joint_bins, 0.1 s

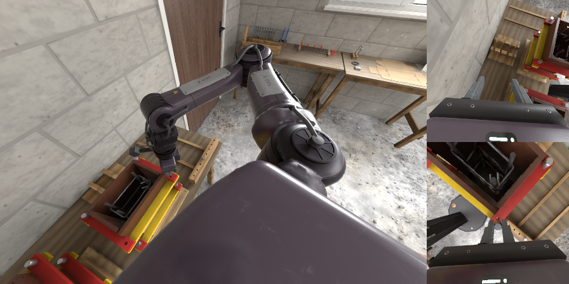R joints 94 51 -101 125 -72 -6 103, 397 -134 293, 9 15 -98, 87 -50 0, 17. L joints 109 53 -112 62 -69 36 45, 626 369 415, 25 -43 -87, -87 -50 0, 60. Torso joints 837. Base. Camera 104 -56 808, 38 -46 -80, -77 -64 0

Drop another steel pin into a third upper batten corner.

127 128 127 128 129 127 128 0 128 128 128 128 128 128 128 140 128 128 128 128
